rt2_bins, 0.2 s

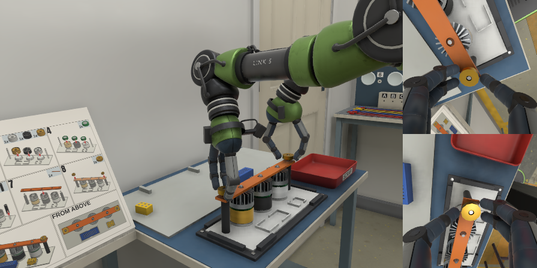R 387 -72 107, -10 -3 -99, -94 -31 10, 31, tips 0 -24 145, 12 23 146, -12 24 147. L 384 205 107, 8 -6 -100, -81 58 -10, 31, tips 0 24 145, 12 -24 147, -12 -23 146. Base. Camera 2 701 375, 64 -73 -24, -75 -66 -4

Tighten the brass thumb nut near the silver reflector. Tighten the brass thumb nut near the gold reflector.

0 128 128 128 128 128 128 209 128 131 128 128 124 128 128 125 128 128 128 128 128 128 128 211 128 124 128 128 133 128 128 131 128 128 128 128
